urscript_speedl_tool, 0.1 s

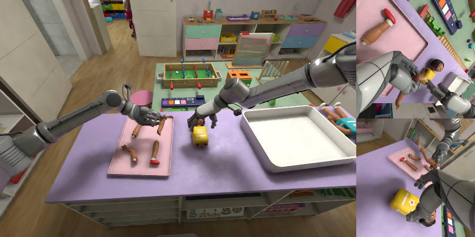R 117 553 472, 0 100 0, -100 0 -5, 85, tips 10 0 134, 26 101 135, 7 101 135, -11 43 71. L -75 508 490, 98 11 -15, 6 -96 -27, 18, tips 16 -35 133, 25 -70 135, 6 -68 134, -11 -46 60. Base. Head -3 46. Camera 1390, 0 72 69, 100 0 0

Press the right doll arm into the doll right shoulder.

speedl(in_tool([0.032, 0.015, 0.107, 0.00, 0.00, 0.00]), a=5) # right
rq_move(46) # right
set_thumb([0.000, 0.000, 0.000]) # right
set_index([0.000, 0.000, 0.000]) # right
set_middle([0.000, 0.000, 0.000]) # right
set_ring([0.000, 0.000, 0.000]) # right
speedl(in_tool([0.000, 0.000, 0.000, 0.00, 0.00, 0.00]), a=5) # left
rq_move(246) # left
set_thumb([0.000, 0.000, -0.009]) # left
set_index([0.000, 0.000, 0.000]) # left
set_middle([0.000, 0.000, 0.000]) # left
set_ring([0.000, 0.000, 0.000]) # left
set_base([0.000, 0.000, 0.00])
set_head([0.00, 0.00])
